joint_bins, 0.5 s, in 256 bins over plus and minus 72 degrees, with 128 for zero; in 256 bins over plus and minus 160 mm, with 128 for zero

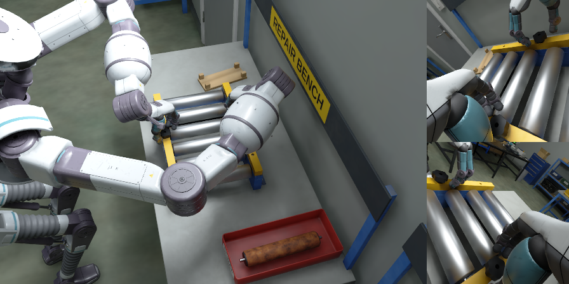R joints 126 52 -83 77 125 -89 -77, 786 -303 134, 0 0 -100, -24 97 0, 58, tips 22 18 153, 34 96 154, 9 96 154. L joints 144 -3 -95 112 83 -108 143, 524 -221 133, 0 0 -100, -85 -52 0, 57, tips 21 -19 153, 34 -96 155, 9 -96 154. Torso joints 291. Base. Camera 179 -1118 1224, 33 55 -77, 85 -52 -1

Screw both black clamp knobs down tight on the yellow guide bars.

128 128 128 128 128 128 128 103 128 132 128 129 124 128 128 124 128 128 128 128 128 128 128 128 103 128 124 128 128 132 128 128 131 128 128 128 128 128
